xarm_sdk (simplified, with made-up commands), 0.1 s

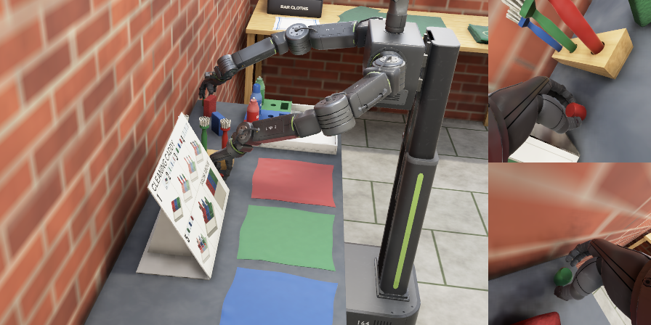R 731 -226 29, 16 13 -98, 59 -81 -1, 46, tips 12 10 104, 20 69 105, 5 69 105, -8 34 55, -18 33 50. L 564 354 23, 4 13 -99, -95 32 0, 21, tips 13 -22 104, 20 -55 105, 5 -55 105, -8 -36 47, -18 -35 43. Base. Camera 292 1920 996, 11 -86 -50, -99 -15 4
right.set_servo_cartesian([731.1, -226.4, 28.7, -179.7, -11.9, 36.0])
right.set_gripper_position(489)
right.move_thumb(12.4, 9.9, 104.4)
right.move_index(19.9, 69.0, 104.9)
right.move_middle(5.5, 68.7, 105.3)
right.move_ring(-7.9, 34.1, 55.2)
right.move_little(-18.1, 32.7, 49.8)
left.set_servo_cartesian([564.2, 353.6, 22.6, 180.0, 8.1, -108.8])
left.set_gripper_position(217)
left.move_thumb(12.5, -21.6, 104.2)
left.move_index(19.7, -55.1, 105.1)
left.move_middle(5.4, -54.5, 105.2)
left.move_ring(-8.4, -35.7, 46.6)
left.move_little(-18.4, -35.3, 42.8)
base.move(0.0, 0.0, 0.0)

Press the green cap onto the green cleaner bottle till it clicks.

right.set_servo_cartesian([731.3, -225.5, 23.2, -179.8, -11.9, 36.2])
right.set_gripper_position(491)
right.move_thumb(12.4, 9.6, 104.5)
right.move_middle(5.0, 69.0, 105.4)
right.move_ring(-7.9, 34.4, 54.7)
right.move_little(-18.0, 32.7, 49.9)
left.set_servo_cartesian([564.0, 353.6, 22.7, 179.9, 8.2, -108.8])
left.set_gripper_position(53)
left.move_thumb(14.8, -42.7, 97.1)
left.move_index(18.0, -43.1, 101.3)
left.move_middle(5.0, -45.6, 101.4)
left.move_ring(-8.5, -35.9, 46.3)
left.move_little(-18.1, -35.3, 42.8)
base.move(0.1, -0.1, 0.0)
